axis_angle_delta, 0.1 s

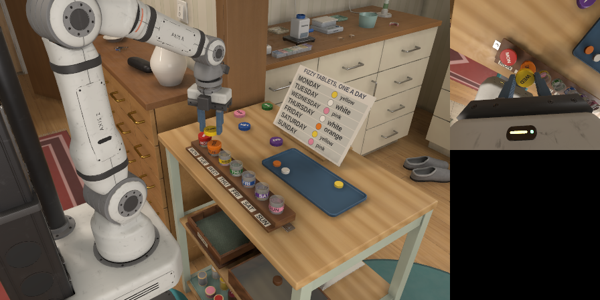R 372 87 105, 0 1 -100, 58 -81 -1, 40. Base. Camera -87 -713 627, 45 71 -54, 84 -54 -2

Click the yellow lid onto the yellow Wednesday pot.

position: 0.3 -4.5 -1.4; rotation: -1.00 -0.05 0.00 0.6; gripper: 3.0
base: 0.0 0.0 0.0
